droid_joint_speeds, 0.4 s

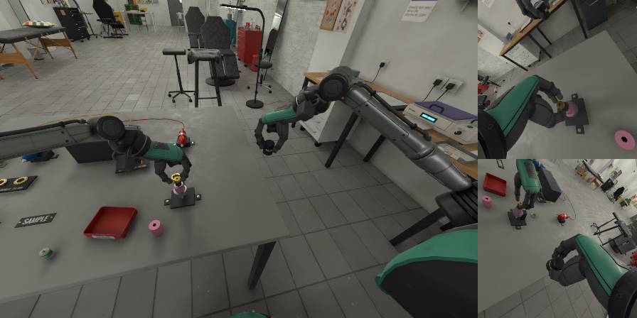R joints 42 66 -19 118 78 -78 2, 480 -254 996, 0 -1 -100, 82 58 0, 23, tips 15 27 125, 24 64 125, 6 65 125, -10 43 56, -22 42 51. L joints 101 35 -104 89 114 -46 -35, 527 18 896, -1 0 -100, -21 98 0, 23, tips 15 -27 124, 24 -65 125, 6 -65 125, -10 -40 66, -21 -39 59. Torso joints 233. Base. Head -20 34. Camera 143 -30 1291, 69 -28 -67, -33 -94 5

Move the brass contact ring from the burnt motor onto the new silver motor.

[0.00, 0.00, 0.00, 0.00, 0.00, 0.00, 0.00, 0.92, 0.004, 0.002, -0.001, 0.000, 0.000, 0.000, 0.000, 0.000, 0.000, 0.000, 0.000, 0.000, 0.000, 0.000, 0.000, 0.01, 0.01, -0.02, 0.02, -0.04, 0.04, 0.08, 0.88, 0.000, -0.010, 0.000, 0.000, 0.015, 0.000, 0.000, 0.015, 0.000, 0.000, 0.000, 0.000, 0.000, 0.000, 0.000, 0.000, 0.000, 0.000, 0.000, 0.00, 0.00]
